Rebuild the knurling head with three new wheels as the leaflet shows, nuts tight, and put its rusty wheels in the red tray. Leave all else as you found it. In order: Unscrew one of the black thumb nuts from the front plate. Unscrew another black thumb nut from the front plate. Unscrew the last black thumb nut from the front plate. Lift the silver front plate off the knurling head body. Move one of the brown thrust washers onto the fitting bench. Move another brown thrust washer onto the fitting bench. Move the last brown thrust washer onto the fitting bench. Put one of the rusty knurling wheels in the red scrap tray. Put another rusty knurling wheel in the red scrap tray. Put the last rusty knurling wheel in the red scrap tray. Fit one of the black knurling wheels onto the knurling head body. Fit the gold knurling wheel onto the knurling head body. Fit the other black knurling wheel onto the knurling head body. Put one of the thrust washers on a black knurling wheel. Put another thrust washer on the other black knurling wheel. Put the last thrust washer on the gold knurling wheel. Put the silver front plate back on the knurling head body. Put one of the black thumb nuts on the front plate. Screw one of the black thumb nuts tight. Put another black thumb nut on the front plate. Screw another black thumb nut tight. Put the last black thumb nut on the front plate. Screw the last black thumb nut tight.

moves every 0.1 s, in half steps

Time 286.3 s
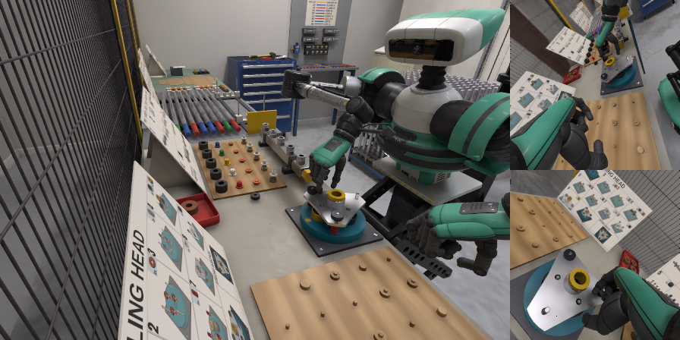C529 R550603405500600499418499443024t515518625i516570625m507544574r490540566l479539559e536553498 L577589326501600500576499435024t517480607i517426608m507457574r490460566l479461559e672546330

R477502473i499512501
Ri499507500
Ri500498500
Ri500495500
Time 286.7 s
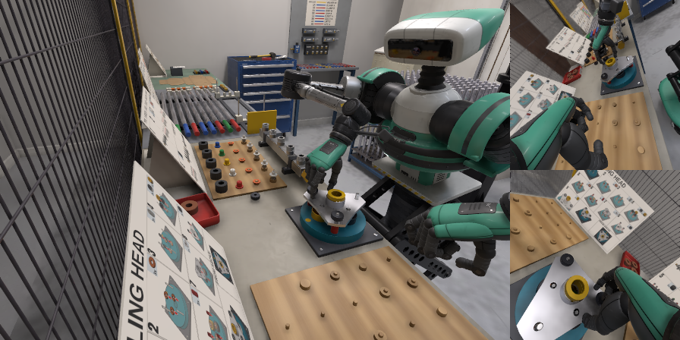C529 R546603402500600500417500444029t515517625i515580626m506544574r490540566l479539559e536553496 L576589326501600500576499435024t517480607i517426608m507457574r490460566l479461559e672546330

hold
R500498500
R496498504
R494498508
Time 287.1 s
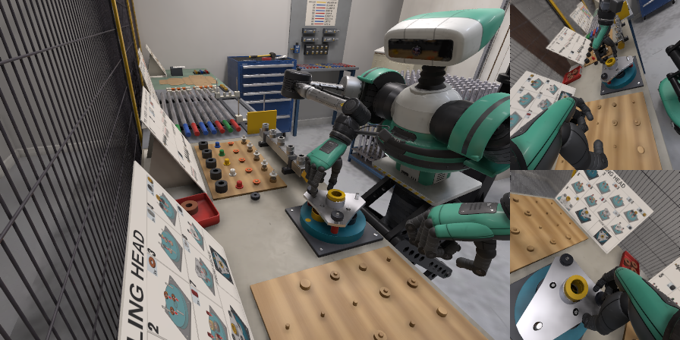C529 R546603402500600500417499444028t515517625i515577626m506544574r490540566l479539559e536553497 L576589326501600500576499435024t517480607i517426608m507457574r490460566l479461559e672546330

R495498512
R495498512
R495500512i500499499
R493500512i499498499
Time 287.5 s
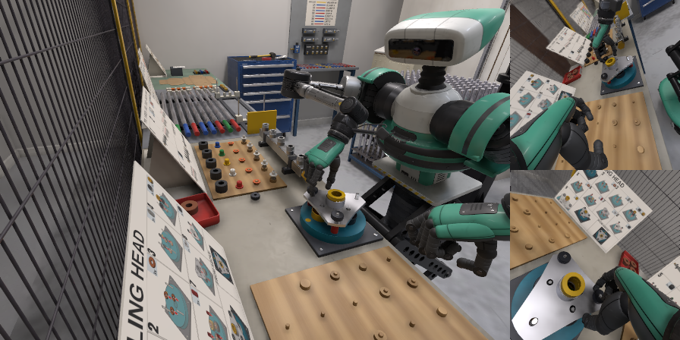C529 R545603404500600499418499443029t515517625i516579626m506544574r490540566l479539559e536553499 L576589326501600500576499435024t517480607i517426608m507457574r490460566l479461559e672546330

R493500514
R493500516
R495500518i498494500
R495500518i498491499
